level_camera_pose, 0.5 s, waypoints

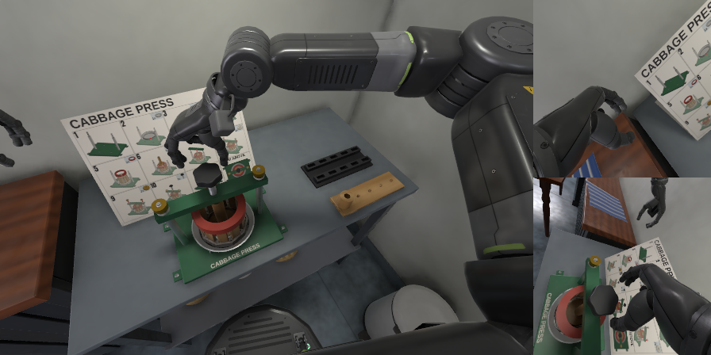R -130 331 305, 0 100 0, -100 0 9, 72, tips 9 4 124, 23 90 126, 6 91 126, -10 40 66, -21 39 60. L -515 318 322, 0 100 0, 22 0 -97, 45, tips 16 -17 125, 24 -77 126, 7 -77 126, -10 -40 66, -22 -39 59. Base. Head -9 49. Camera 575, 1 78 62, 100 -1 0
R468583326500600500400500509072t500500500i500500500m500500500r500500500l500500500 L371580331500600500522500403045t500500500i500500500m500500500r500500500l500500500 B500500500 E500500

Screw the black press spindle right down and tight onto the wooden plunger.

R471583319500600500400500509073t506499501m500501500l500500499 L371580330501600500523500403045
